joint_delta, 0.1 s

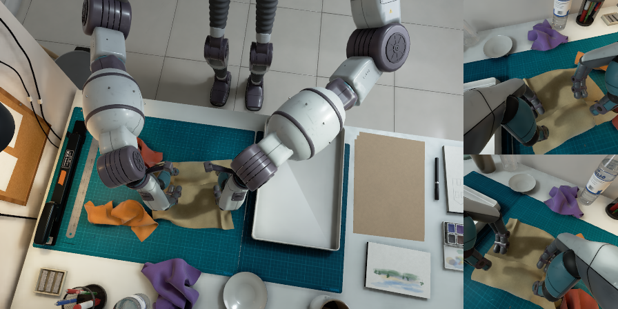R joints 54 18 -32 72 44 -91 25, 731 -110 48, -57 21 -80, 82 11 -55, 30, tips 21 32 153, 30 83 155, 6 83 154. L joints 61 24 -56 79 54 -79 59, 712 21 47, -49 -36 -79, -82 -11 56, 29, tips 21 -33 153, 30 -83 154, 6 -83 154. Torso joints 529. Base. Camera 924 78 1038, -29 -3 -96, -14 99 1

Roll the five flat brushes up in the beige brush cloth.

R476514503542485553500501t500500500i500501500m500501500 L489513493537447538519501t500502500i500499500m500499500 B500500500
